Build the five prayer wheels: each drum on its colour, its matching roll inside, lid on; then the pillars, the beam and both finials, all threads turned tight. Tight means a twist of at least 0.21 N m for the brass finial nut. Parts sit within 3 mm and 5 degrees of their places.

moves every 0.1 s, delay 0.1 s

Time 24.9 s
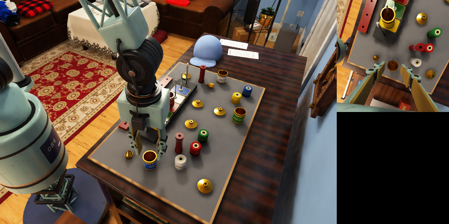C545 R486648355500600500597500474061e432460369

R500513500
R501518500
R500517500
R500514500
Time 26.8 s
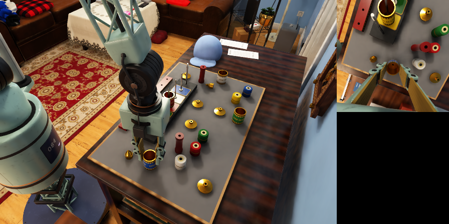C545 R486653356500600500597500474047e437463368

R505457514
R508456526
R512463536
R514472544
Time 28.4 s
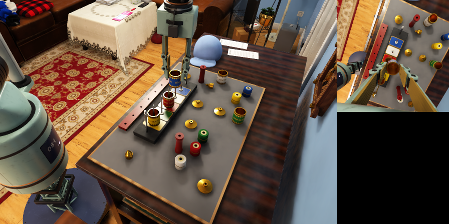C545 R510621432499600498597500474047e427457410

R516494551
R515500544
R512505534
R507510520
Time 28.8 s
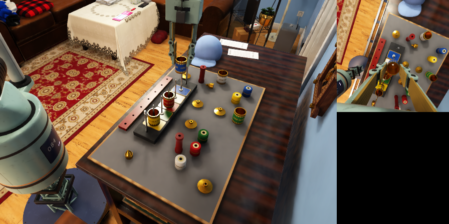C545 R516621452499600498597500474047e431461420

R502512507
R500508501
hold
hold
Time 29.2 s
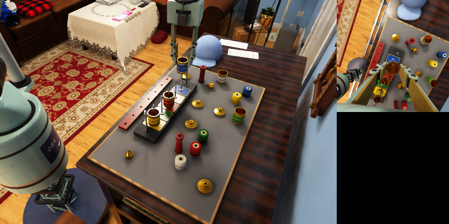C545 R517624453500600500597500474047e433462420

R501503500
R501507500
R500510500
R500511500
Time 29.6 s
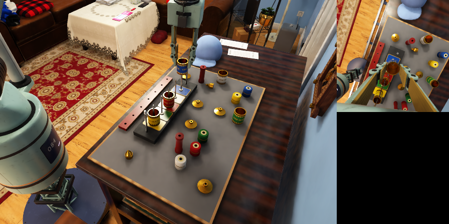C545 R517626453499600500597501474047e435463421

R500515500
R500521500
R500527500
R500530500
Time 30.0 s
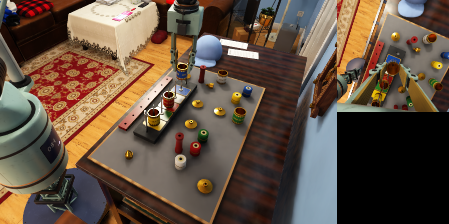C545 R517637453499600500597501474047e440467423

R500529500
R500526500
R500520500
R500515500
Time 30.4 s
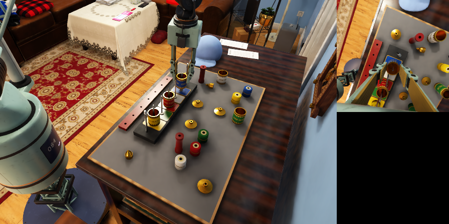C545 R517647453499600500597501474047e446472426

R500510500
R500506500500500499513
R499503500
hold
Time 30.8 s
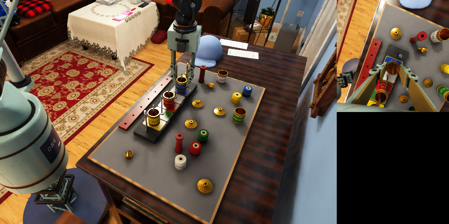C545 R517650453500600500597500474051e448473426

hold
hold
hold
R500492500
R501481500
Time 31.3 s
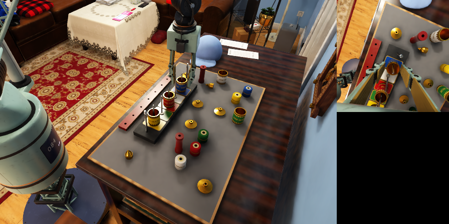C545 R517650453500600500597500474060e447473426

R502466501
R506456503
R517455508
R529462513
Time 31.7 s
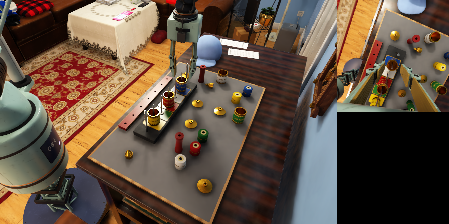C545 R519634454501600500597499474060e439467423

R541479519
R547494522
R550508523
R549515523
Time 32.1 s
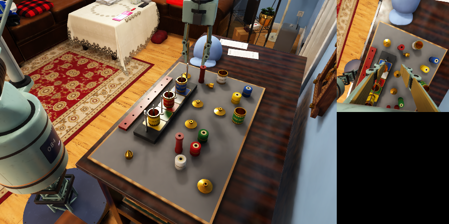C545 R536626462499600499597500474060e449475428

R548518523
R548521523501500498503
R547523522
R544525521
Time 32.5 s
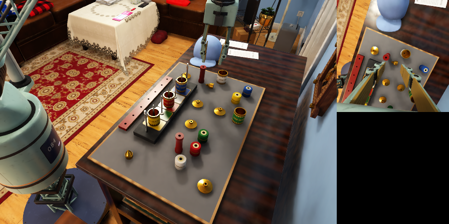C545 R556633472498600499597502475060e465492435

R535530516
R523532510
R512526505
R504517502
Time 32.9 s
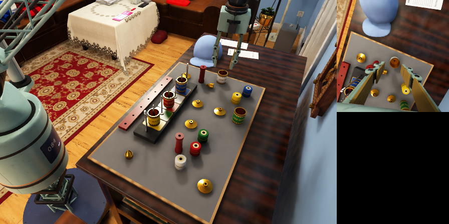C545 R569645478498600499597501475063e475505439

R500509500
hold
hold
R501507500
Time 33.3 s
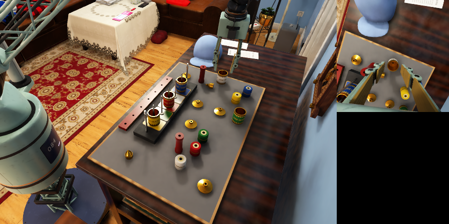C545 R569648478500600500597500475063e475505439

R500514500
R500519500
R500517500
R500514500
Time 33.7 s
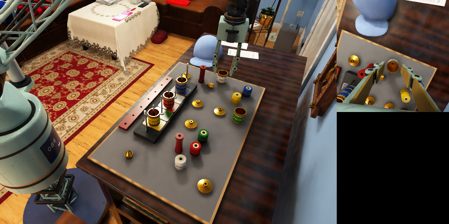C545 R570654478500600500597500474063e477508440

R500509500
R500503500
hold
R500500500500500500478
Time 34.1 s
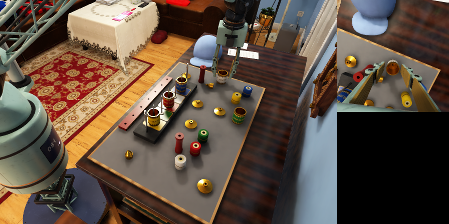C545 R570657478500600500597500474063e477509440

hold
hold
hold
hold
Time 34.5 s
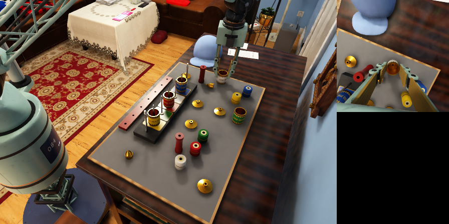C545 R570657478500600500597500474047e477509440

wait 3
R500493500
R498484499
R492470495
R486462491
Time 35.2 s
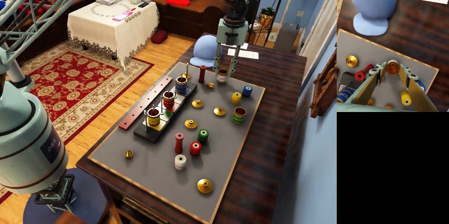C545 R569653478500600500597500475047e475504439

R477460485
R469467480
R462475477
R459479475
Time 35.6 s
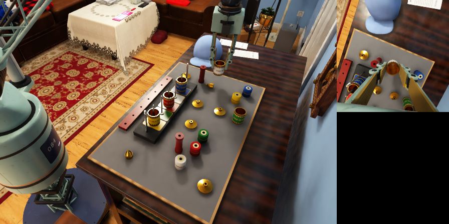C545 R558638471502600501597498474047e462488432

R458482475
R458484474
R458484474
R458484474
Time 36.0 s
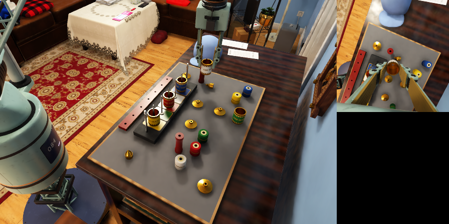C545 R540630460502600501597498475047e448473425

R458484474
R458484474
R459485474
R461487476
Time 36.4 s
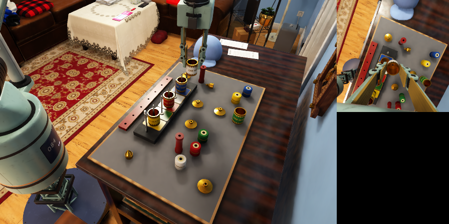C545 R520622447502600501597498475047e433462417

R468494480
R476501485
R488508492
R496510497
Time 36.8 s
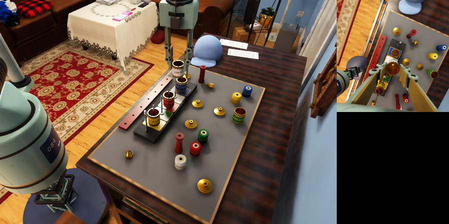C545 R510622440501600501597499474047e426457413

R500508500
hold
R500499501500500500500
R500499500
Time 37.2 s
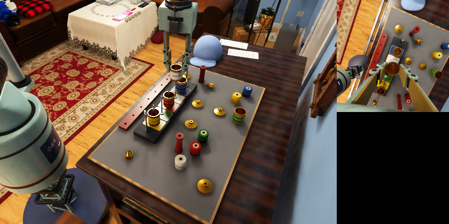C545 R510624440500600500597500474047e428458414

R500500500
R500504500
R500508500
R500512500
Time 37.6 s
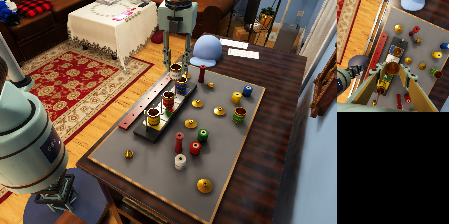C545 R510626440500600500597500474047e429459414

R500515500
R500523500
R500530500
R500533500
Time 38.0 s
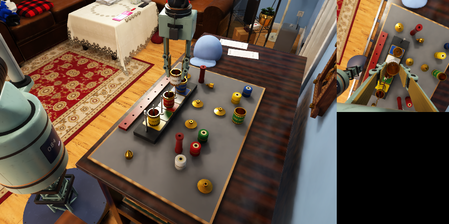C545 R510633440500600500597500474047e435463416

R500532500
R500527500
R500521500
R500514500
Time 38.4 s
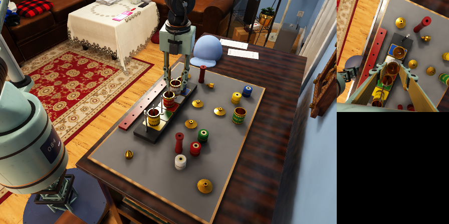C545 R510647440500600500597500474047e443468418

R500508500500500500513
R499503500
hold
R500500500
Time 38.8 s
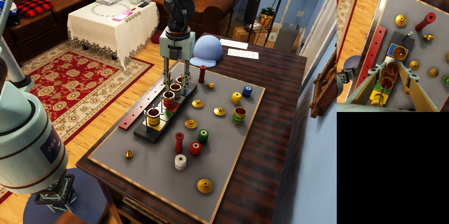C545 R510650440500600500597500474060e444469419

hold
hold
hold
R500492500
R500482500
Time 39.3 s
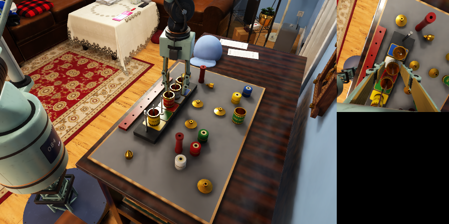C545 R510649440500600500597500474060e444469419

R502467499
R507459497
R520458491500500500500
R532467485
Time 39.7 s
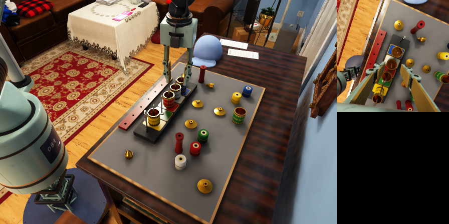C545 R515631438501600500597499475060e435462415

R542483480
R547496479
R550507478
R549513477
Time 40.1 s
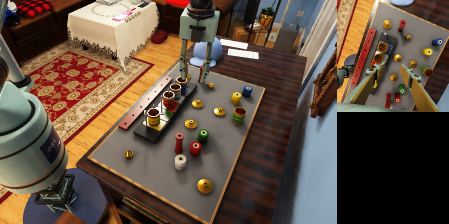C545 R532629430499600500597501474060e445468410

R548516477
R548516478
R548517478
R548517477
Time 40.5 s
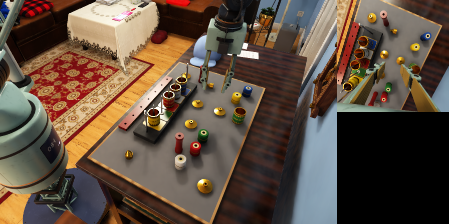C545 R553635421498600500597502475060e461480406

R548517478
R547518478
R540520482
R530522486
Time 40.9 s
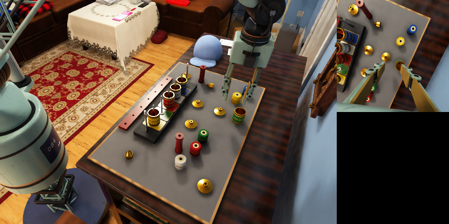C545 R572642412498600500597503475060e475493402

R517519492
R506515496
R500508499
R500503500
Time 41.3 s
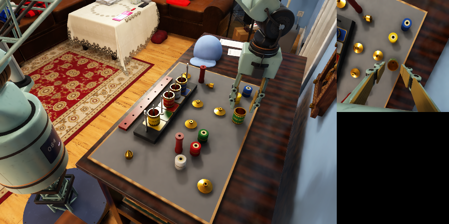C545 R576648410499600500597501474060e479498401

hold
hold
R500506500
R500514500
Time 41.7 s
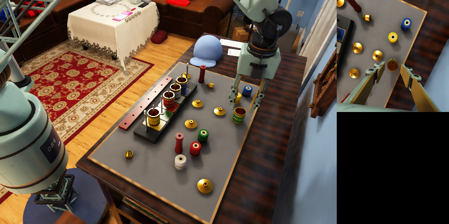C545 R576650410500600500597500474060e479498401

R500519500
R500518500
R500513500
R500509500
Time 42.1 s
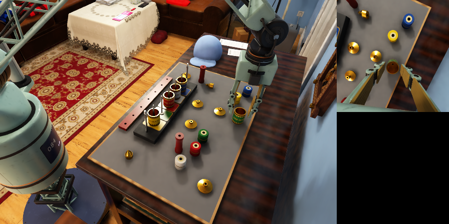C545 R576657410500600500597500474060e482502401

hold
hold
hold
R500500500500500500481
hold
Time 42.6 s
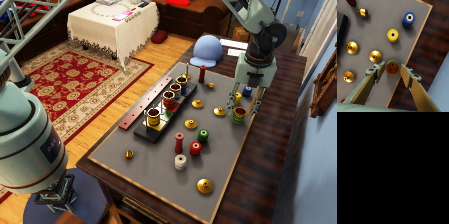C545 R576657410500600500597500474056e482502401

hold
hold
hold
hold
R498492501
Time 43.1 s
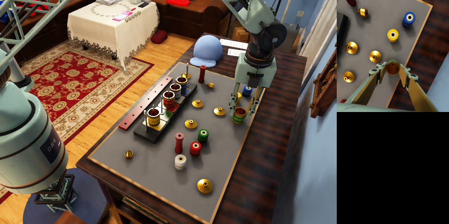C545 R576657410500600500597500474047e482502402

R492485501
R477477501
R463475502
R454475502
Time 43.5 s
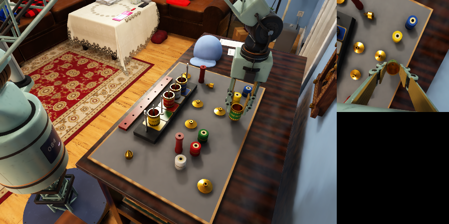C545 R565648411502600500597498474047e474492401

R451477502
R450479502
R450479502
R450479502
